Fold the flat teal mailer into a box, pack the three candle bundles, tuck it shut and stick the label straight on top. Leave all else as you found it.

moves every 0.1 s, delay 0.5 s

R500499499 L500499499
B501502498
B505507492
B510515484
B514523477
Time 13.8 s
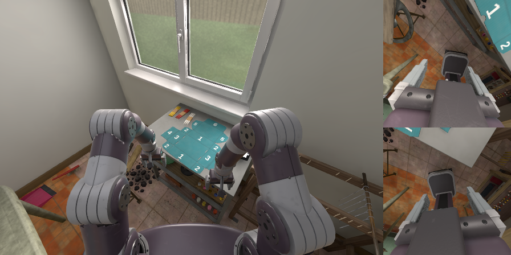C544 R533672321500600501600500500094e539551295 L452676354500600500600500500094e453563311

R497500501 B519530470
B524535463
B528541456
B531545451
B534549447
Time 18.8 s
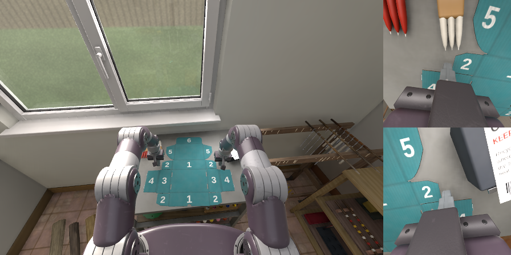C544 R548707375500599514600500501000e548592328 L448707375500600501600500501000e450596329

R501498498 L500498498
hold
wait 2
R498507501 L501507500
R497514502 L502514500
R498515501 L502515500
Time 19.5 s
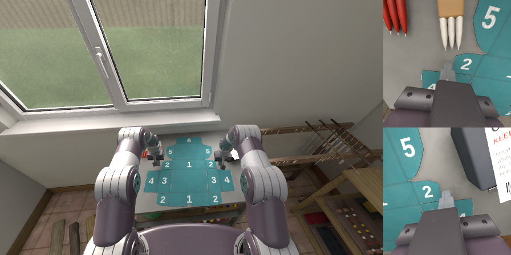C544 R548707375500599514600500501000e549592328 L448707374500600501600500501000e450596329

R499510500 L501511500
R499505498 L501505499
hold
hold
R495502499 L505501499
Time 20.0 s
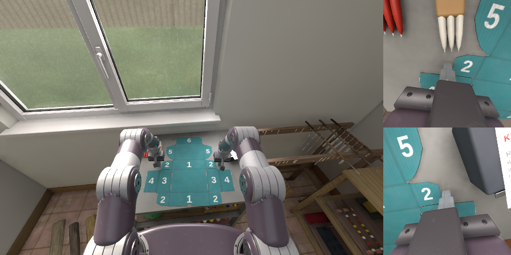C544 R547711376500599514600500501000e548595329 L449711375500600500600500501000e450599330

R492501499 L508500499
R492500499 L507499499
R495499499 L504498499500500500500
R495494499 L503493499
R495487499 L504487499
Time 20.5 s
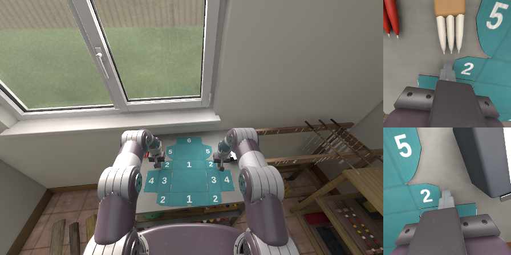C544 R547712377500599514600500501000e548597330 L449712375500600501600500501000e450601331

R493482499 L506482499
R493482498 L507482498
R500495498 L500494499
R507509499 L493509499
R508515500 L492515500
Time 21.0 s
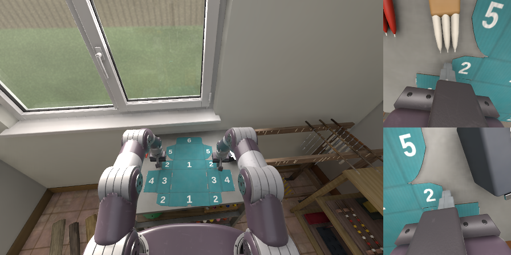C544 R545710376501599514600499501000e547596329 L451710375499600500600501501000e452600330

R503513500 L497513500
R498507498 L502507499
R495500498 L505501498
R494492499 L504498498
R495487499 L502498499
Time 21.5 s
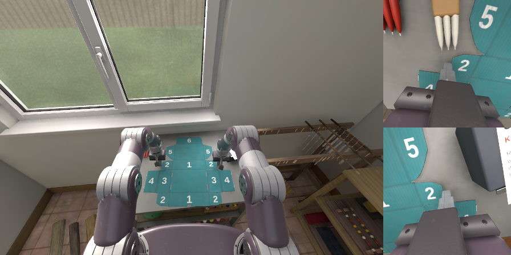C544 R546709376500599514600500501000e547594328 L450709375500600500600500501000e452597330

R494485499
R492485499
R486483499498500500500
R481482499496500500500
R477485499494500501500
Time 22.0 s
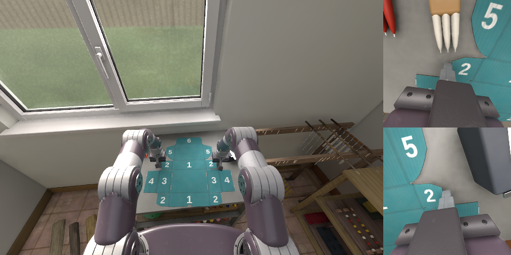C544 R545710376500599514600500501000e546596329 L451711375500600500600500501000e452600330

R475490498493500501500
R474497499493500500500
R475500499494500500500
R474502498
R472504498499500501500
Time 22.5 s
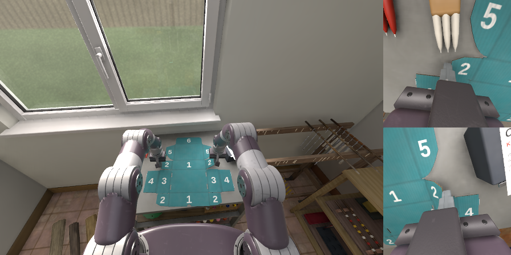C544 R539700376501599510600499501000e543589327 L451711375499600500600501501000e452600331

R472509499
R474514499
R480518498
R487518498 L501498499
R494515499 L502493499
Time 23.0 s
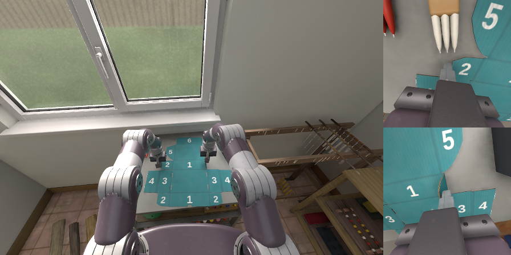C544 R525700376500600500600500501000e535592327 L451711375500600500600500501000e452600330

R497510499 L504488499
R499504499 L506485499
L508484499
R500503499500500500500 L513484499
L518482500
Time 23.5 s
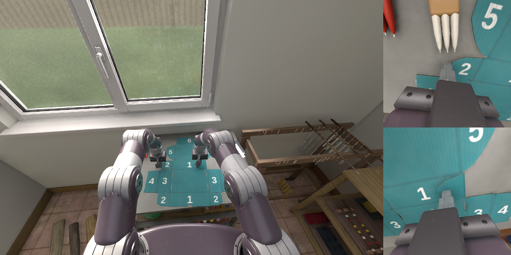C544 R514709375500600500600500501000e528601328 L451711375500600500600500501000e452600330

L523484500
L525489500
L526496500
L525500500
L526504500
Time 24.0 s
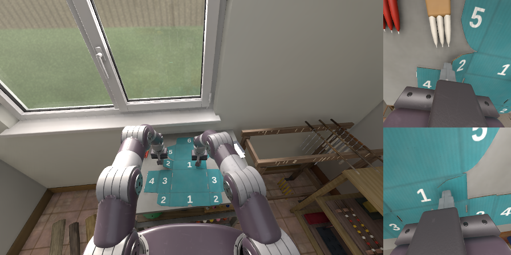C544 R514710376500600500600500501000e527603329 L457701375500600501600500501000e456592329

L527507500
L526512500
L522516500
L515518500
L509517500
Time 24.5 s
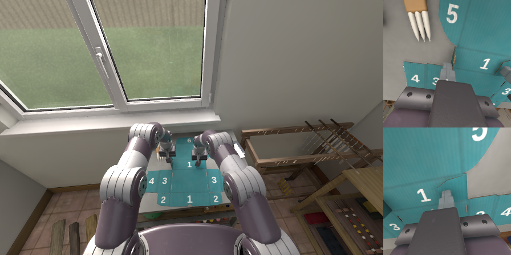C544 R513710376500600500600500501000e527603329 L468699375500600500600500501000e462591328

L505513499
L502509499
L501504499
R502500499 L499499499
R512490499 L490488498
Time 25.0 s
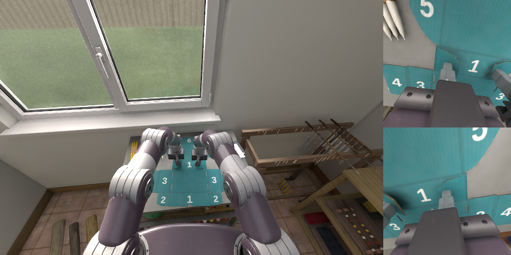C544 R513710376500600500600500501000e527603329 L480707376500600500600500501000e469598329

R525478497 L479475496
R536474492 L468473490
R543479484 L461480482
R541488474 L463488471
R535495464 L469495461
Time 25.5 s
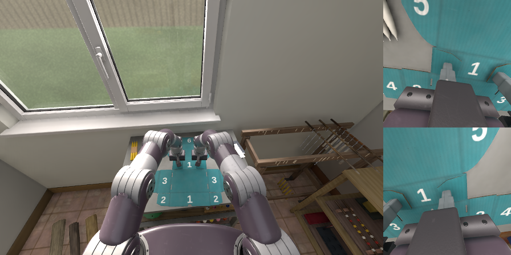C544 R515708376500600500600500501000e528601328 L479708375500600500600500501000e469599329

R528499456 L475500455
R522501452 L480501452
R520503450 L482502450
R517503453 L485503454
R510502470499500500500 L491502471
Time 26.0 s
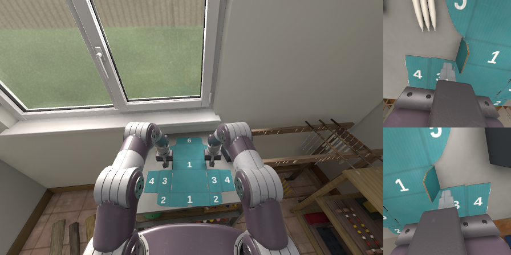C544 R534700367500600501600500501000e538588326 L462700366501600501600499501000e460587325

R504500490 L497500490
hold
R500500500 L500500500
hold
hold
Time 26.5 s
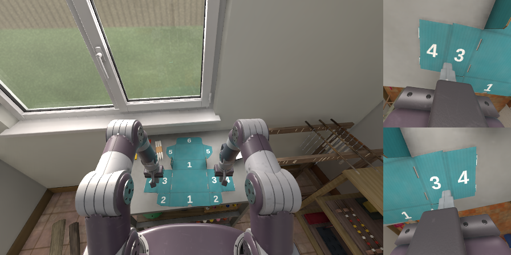C544 R545701343500600501600500501000e546579320 L452701342500600501600500501000e453578319

hold
L500500499
R500499500 L500500499
hold
hold
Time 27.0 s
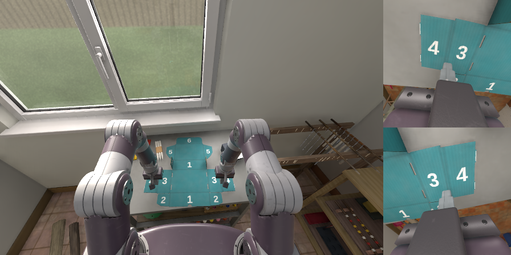C544 R545702342500600500600500501000e546578319 L452701341500600500600500501000e452578318

hold
R505505478 L496504478
R509510458 L493510459
R508511455 L494511456
R505510463e504506503 L496510463e496504497
R502506479 L498506480
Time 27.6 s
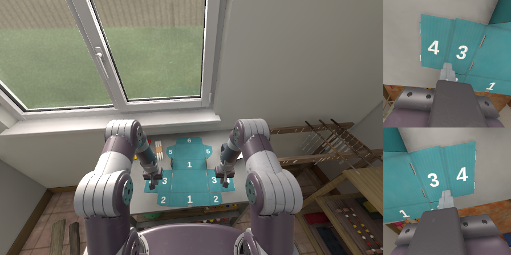C544 R545702343500600500600500501000e546578320 L452701341500600500600500501000e452578318

L499502494
R500500499
hold
hold
hold
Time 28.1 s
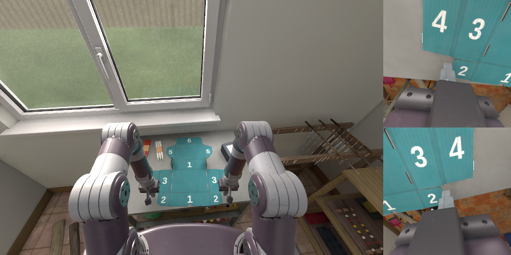C544 R548707326500600500600500501000e548580319 L449706325500600501600500501000e449580317

L501499500
hold
hold
hold
R501507498e500500499 L502507498e501508508
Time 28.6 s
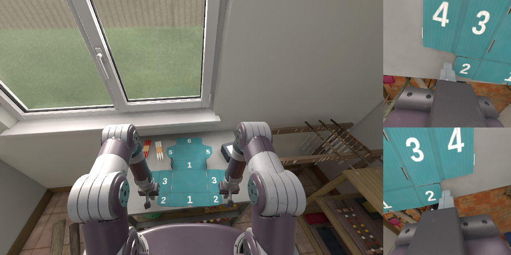C544 R548708324500600500600500501000e548581319 L449708323500600500600500501000e449581317

R502515496e502515508 L503515496e501508507
R501515498e501510507 L503515497e502515508
R500511499e500511505 L502511499
Re500506503
R500502498
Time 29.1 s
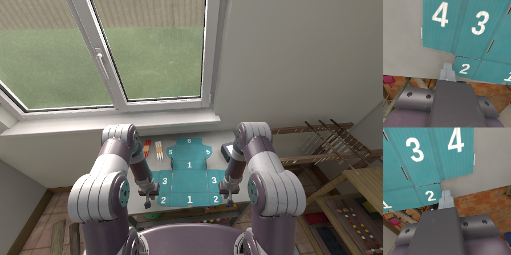C544 R548708324500600500600500501000e548581319 L449708323500600501600500501000e449581317

hold
hold
R496501498 L504501499
R492501498 L507501499
R493500499 L507501499
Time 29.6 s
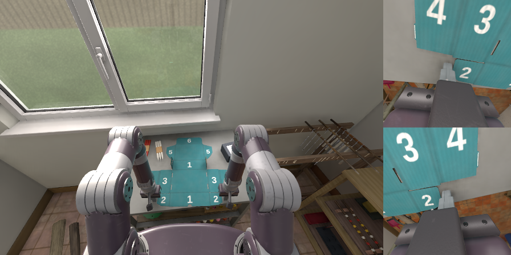C544 R549713324500600500600500501000e549586322 L450713323500600501600500501000e450586321

R496499499 L504499499
R497494499 L504494499
R496488499 L505488499
R494483499 L506483499500500499500
R494483499 L506483499
R501495499 L499495499
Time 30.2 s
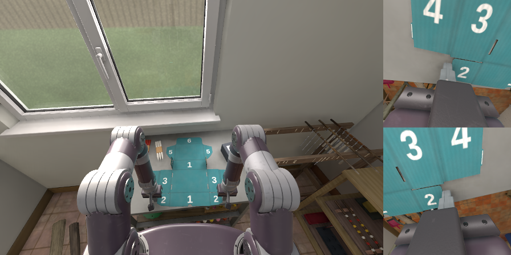C544 R547713324501600500600499501000e547586322 L452713323499600500600501501000e452586321

R508509499 L492509499
R508515500 L492515500
R503513500 L497513500
R498507498 L502507499
R495501498 L505500498
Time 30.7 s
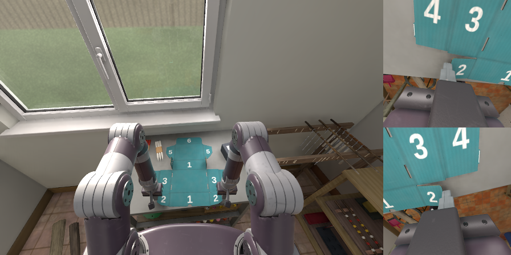C544 R546707324501600500600499501000e545580319 L453707322499600500600501501000e453580318

L505493498
L505488499
L506486499
L508485500
L513483500
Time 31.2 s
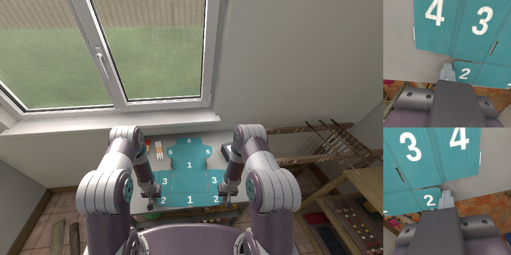C544 R547713323500600500600500501000e548586321 L451713322500600500600500501000e451586320

L518481500
L522484500
L524489500
L525496500
L524499501
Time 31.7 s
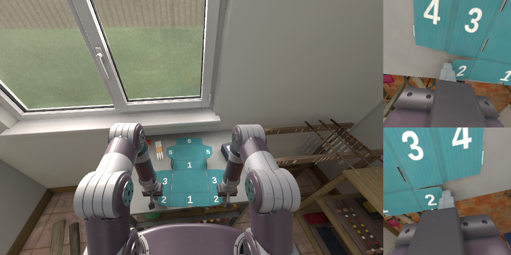C544 R547713323500600500600500501000e547586321 L454707322500600500600500502000e454580318

L526501501
L529503501
L528508501
L526514501
L520517502
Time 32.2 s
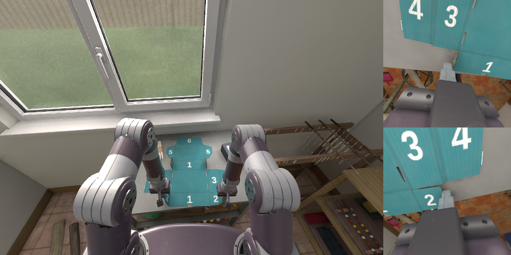C544 R547713324500600500600500501000e546586321 L465700322500600500600500501000e464573314

R499499499 L513517502
R498494499 L507513501
R496488499 L503509500
R494485500 L501504500
R492485499
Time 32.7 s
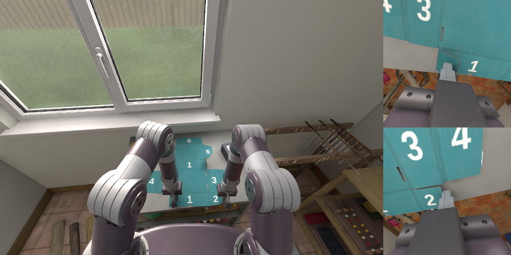C544 R547713324500600500600500501000e547586321 L480705322500600500600500502000e477578315

R488483499 L501503500500500500500
R482482499
R478484499
R476489499
R474496500
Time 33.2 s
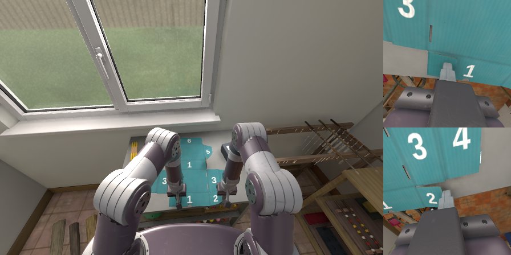C544 R545709324500600500600500501000e545582320 L484711323500600500600500502000e480584315

R475499500
R475503500
R474506500
R475511501
R478515501
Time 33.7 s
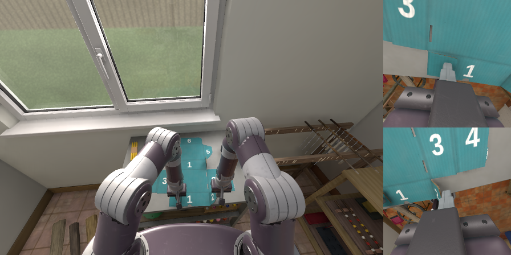C544 R536700324500600500600500501000e538574316 L484710323500600501600500502000e480584316

R484517501
R490516501
R495512501
R498508501
Re494503510
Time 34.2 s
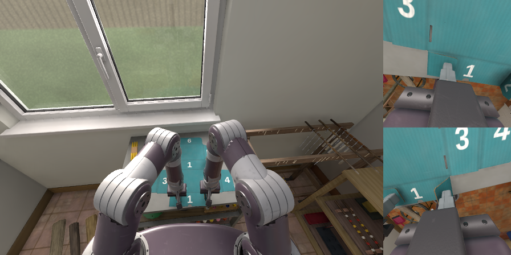C544 R522703323500600500600500501000e526577315 L484710323500600500600500502000e480584315

R501500500
R506491500
R514481500500499500500 L500501500
R526476496500494500500 L497490502
R535476491500488500500 L495477505500503500500
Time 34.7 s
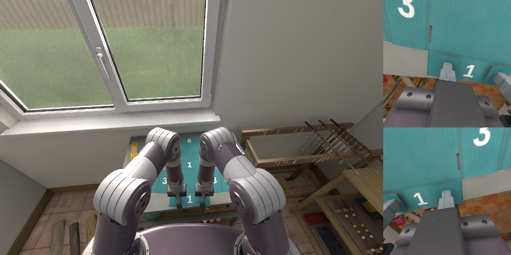C544 R517711323500600500600500501000e521585315 L484710323500600500600500502000e480584315

R534480484500479500500 L503468511500517500500
R527485477500471500500 L511467518500532501500
R513488473500464500500 L514479524500541501500
R502489473500460500500 L515493526500544500500
R497491476500464499500 L512501523500539500500
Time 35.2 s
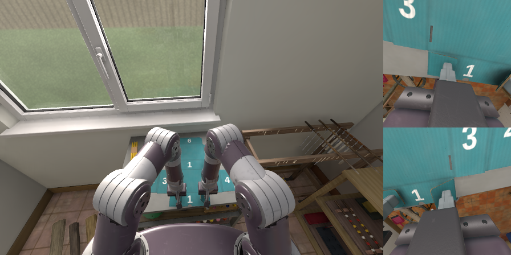C544 R523704323500600500600500505000e527578313 L483709323500600500600500502000e480583314

R496494481499472499500 L509502518500530500500
R497497488499484499500 L505501510500517500500
hold
R500499499500499500500 L500500500
R500499499
